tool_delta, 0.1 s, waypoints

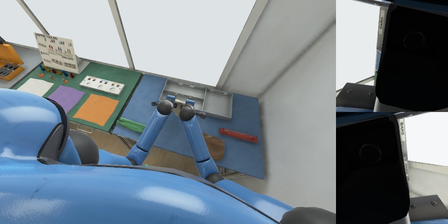R 140 680 462, 22 66 71, 19 -75 64, 3. L 32 679 495, 22 66 72, -19 75 -63, 4. Base. Camera 897, 0 86 51, 100 0 0

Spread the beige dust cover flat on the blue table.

R501508518497501500503 L499492518501499500496 B499501500
